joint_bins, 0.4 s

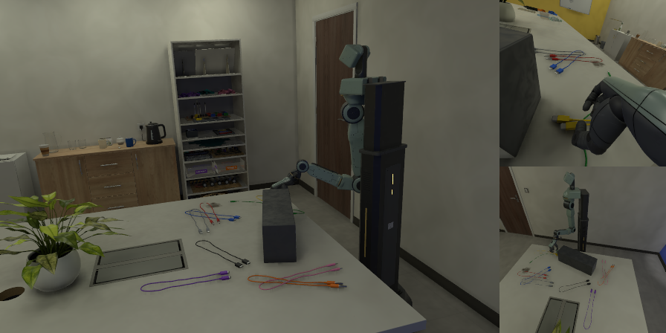R joints -44 -13 127 8 -73 21, 331 340 795, -18 31 -93, 86 51 0, 13, tips 22 34 128, 24 79 130, 8 52 90, -13 48 80. Torso joints 587. Base. Camera -1241 1668 1574, 78 -57 -26, -60 -80 -5

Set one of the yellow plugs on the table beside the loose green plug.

99 129 113 108 144 155 27 128 128 128 128 128 128 128 128 128 128 128 128 128 128 128 128
